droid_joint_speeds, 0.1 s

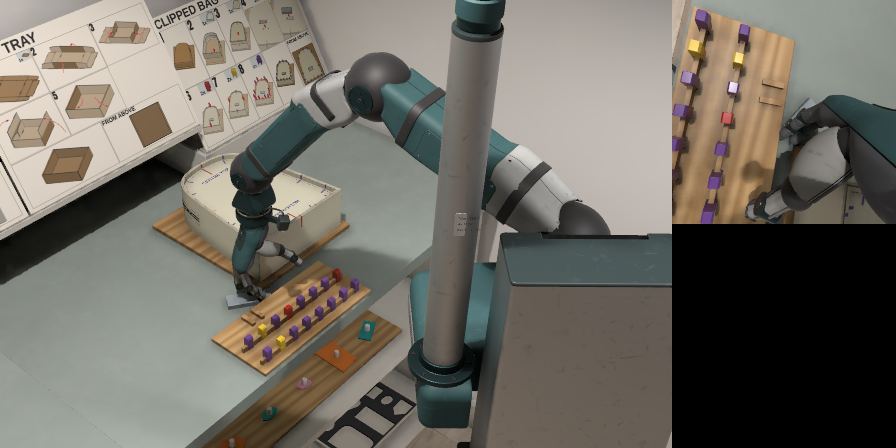R joints -53 61 80 39 -55, 397 419 849, 19 -57 -80, -25 76 -60, 80, tips 15 -2 125, 21 91 126, 4 94 125. Torso joints 718. Base. Camera -928 318 1979, 80 0 -60, 0 -100 1

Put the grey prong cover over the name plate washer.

[-0.06, 0.08, -0.14, 0.05, 0.06, 0.12, 0.000, 0.000, 0.000, 0.000, 0.010, -0.001, 0.000, 0.000, 0.000, 0.000, 0.000, 0.000, 0.00]
